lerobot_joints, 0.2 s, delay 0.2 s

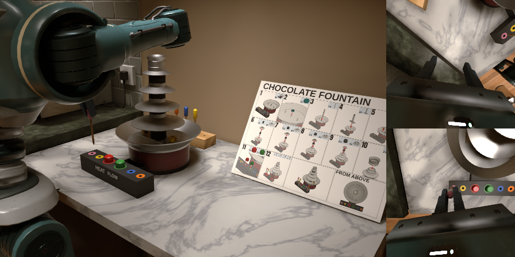R joints 96 -4 -98 118 -105 87 112, 285 87 182, 31 5 -95, 18 -98 1, 13. L joints 121 64 -123 116 -79 75 -13, 408 280 212, 4 -8 -100, -86 -50 1, 64. Torso joints 505. Base. Camera -318 -813 487, 73 60 -32, 64 -77 1
{"right_j1.pos": 96.4, "right_j2.pos": -4.1, "right_j3.pos": -97.7, "right_j4.pos": 117.6, "right_j5.pos": -105.0, "right_j6.pos": 86.9, "right_j7.pos": 112.5, "right_grip.pos": 12, "left_j1.pos": 121.0, "left_j2.pos": 63.9, "left_j3.pos": -123.3, "left_j4.pos": 115.9, "left_j5.pos": -78.7, "left_j6.pos": 75.2, "left_j7.pos": -13.0, "left_grip.pos": 58, "t1.pos": 505.1, "forward.pos": 0.0, "left.pos": 0.0, "turn_left.pos": 0.0}

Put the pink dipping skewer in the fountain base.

{"right_j1.pos": 94.8, "right_j2.pos": -4.8, "right_j3.pos": -99.8, "right_j4.pos": 118.4, "right_j5.pos": -107.0, "right_j6.pos": 86.1, "right_j7.pos": 114.7, "right_grip.pos": 0, "left_j1.pos": 121.0, "left_j2.pos": 63.9, "left_j3.pos": -123.3, "left_j4.pos": 115.9, "left_j5.pos": -78.7, "left_j6.pos": 75.2, "left_j7.pos": -13.0, "left_grip.pos": 58, "t1.pos": 505.1, "forward.pos": 0.0, "left.pos": 0.0, "turn_left.pos": 0.0}
